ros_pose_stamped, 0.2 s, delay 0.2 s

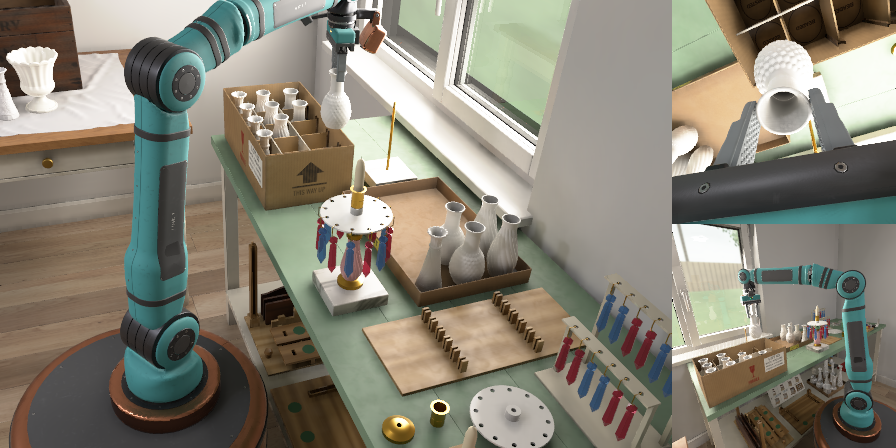R 638 212 330, 0 -1 -100, 33 94 -1, 45. Base. Camera -269 -1169 962, 47 69 -55, 85 -53 6
pose: {position: {x: 0.6377, y: 0.2119, z: 0.3296}, orientation: {x: -0.168, y: -0.986, z: 0.005, w: 0.001}}
gripper: {position: 0.0450}
base: {forward: 0.0000, left: 0.0000, turn_left: 0.000}

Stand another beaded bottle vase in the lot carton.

pose: {position: {x: 0.6457, y: 0.3422, z: 0.3243}, orientation: {x: -0.103, y: -0.995, z: 0.001, w: -0.001}}
gripper: {position: 0.0350}
